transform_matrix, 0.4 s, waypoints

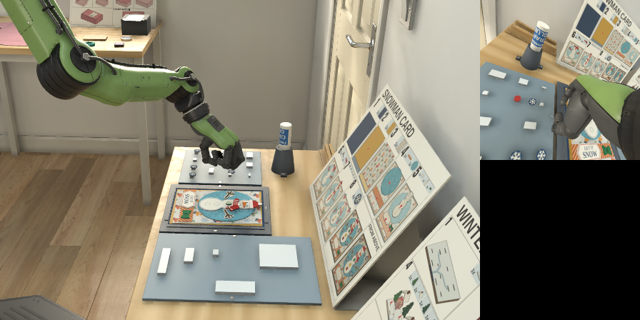R 369 -501 36, 0 4 -100, 18 -98 -4, 8, tips 17 30 106, 18 64 108, 6 44 74, -10 40 66. Base. Camera -601 -1145 645, 76 47 -45, 53 -85 2
matrix: 0.984 0.177 -0.004 0.369 0.177 -0.983 0.043 -0.501 0.004 -0.043 -0.999 0.036; gripper: 0.008; thumb: 0.017 0.030 0.106; index: 0.018 0.064 0.108; middle: 0.006 0.044 0.074; ring: -0.010 0.040 0.066
base: 0.000 0.000 0.000

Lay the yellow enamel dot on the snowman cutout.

matrix: 0.807 0.590 -0.015 0.432 0.590 -0.807 0.032 -0.452 0.007 -0.035 -0.999 0.031; thumb: 0.017 0.031 0.106; ring: -0.010 0.041 0.065
